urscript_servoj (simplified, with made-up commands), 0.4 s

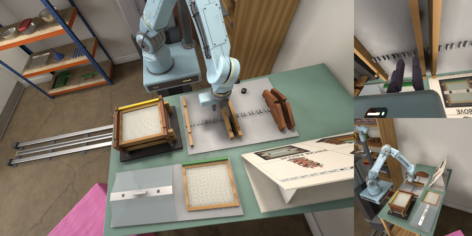R joints -49 33 -24 110 7 47 0, 469 243 78, 1 0 -100, -2 100 0, 18. Torso joints 498. Base. Camera 821 139 650, -51 -11 -86, 11 98 -19
servoj([-0.8536, 0.5750, -0.4244, 1.9221, 0.1256, 0.8263, -0.0027])
rq_move(191)
set_torso([0.498])
set_base([0.000, 0.000, 0.0000])

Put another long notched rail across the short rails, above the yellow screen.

servoj([-0.8702, 0.6111, -0.4084, 1.8925, 0.1490, 0.8219, 0.0269])
set_base([0.000, 0.000, 0.0001])
